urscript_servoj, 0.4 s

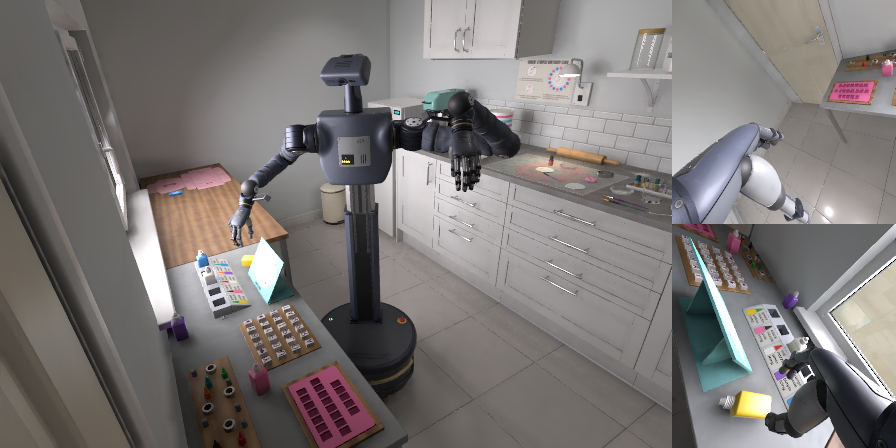R joints -66 20 47 130 48 -45 3, 185 -479 130, 0 0 -100, 94 -34 0, 58, tips 15 10 125, 24 83 125, 6 83 125, -10 40 66, -22 39 59. L joints 71 71 -36 122 76 -97 42, 465 324 474, 0 0 -100, -100 0 0, 96, tips 15 12 123, 21 -106 124, 4 -106 125, -13 -107 122, -28 -104 102. Torso joints 801. Base. Camera 1537 117 860, -89 -13 -44, -11 99 -7
servoj([-1.1466, 0.3438, 0.8167, 2.2776, 0.8452, -0.7811, 0.0475]) # right
rq_move(101) # right
set_thumb([0.015, 0.010, 0.125]) # right
set_index([0.024, 0.083, 0.125]) # right
set_middle([0.006, 0.083, 0.125]) # right
set_ring([-0.010, 0.040, 0.066]) # right
set_little([-0.022, 0.039, 0.059]) # right
servoj([1.2319, 1.2305, -0.6358, 2.1297, 1.3191, -1.7013, 0.7394]) # left
rq_move(0) # left
set_thumb([0.015, 0.012, 0.123]) # left
set_index([0.021, -0.106, 0.124]) # left
set_middle([0.004, -0.106, 0.125]) # left
set_ring([-0.013, -0.107, 0.122]) # left
set_little([-0.028, -0.104, 0.102]) # left
set_torso([0.801])
set_base([0.000, 0.000, 0.0000])

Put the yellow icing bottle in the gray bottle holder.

servoj([-1.1575, 0.3620, 0.8330, 2.1838, 1.1706, -0.7630, -0.4355]) # right
set_ring([-0.010, 0.040, 0.067]) # right
servoj([1.2306, 1.2308, -0.6361, 2.1305, 1.3183, -1.6997, 0.7398]) # left
set_base([0.000, 0.000, 0.0001])
